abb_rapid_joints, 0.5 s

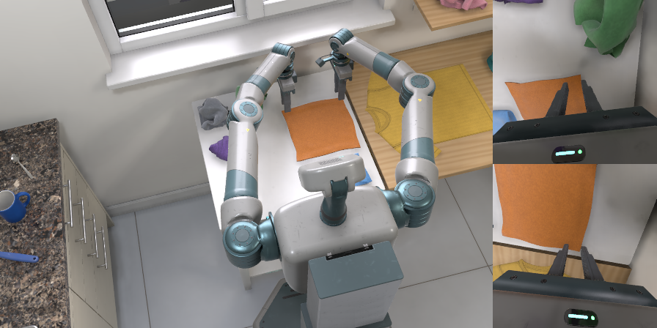R joints 84 29 -87 61 -92 93 -58, 739 -266 832, -11 0 -99, 99 0 -11, 33. L joints 91 -9 -109 34 111 -84 -50, 739 -51 833, -11 0 -99, 99 0 -11, 33. Torso joints 636. Base. Camera -530 254 2536, 52 -5 -85, -22 -97 -8
T_ROB_R: MoveAbsJ [83.7,28.7,-86.7,61.0,-91.8,92.6,-57.6], vmax, fine, tool0;
T_ROB_R: g_MoveTo 32.6;
T_ROB_L: MoveAbsJ [90.6,-8.6,-109.4,33.9,110.6,-84.1,-49.7], vmax, fine, tool0;
T_ROB_L: g_MoveTo 33.1;
Set_torso [636.3];
Set_base [0.0,0.0,0.0];

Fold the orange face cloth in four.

T_ROB_R: MoveAbsJ [80.9,27.7,-87.4,58.9,-93.1,89.4,-58.7], vmax, fine, tool0;
T_ROB_L: MoveAbsJ [86.6,-10.4,-109.3,29.1,108.4,-82.5,-52.1], vmax, fine, tool0;
Set_base [-0.1,0.0,0.0];
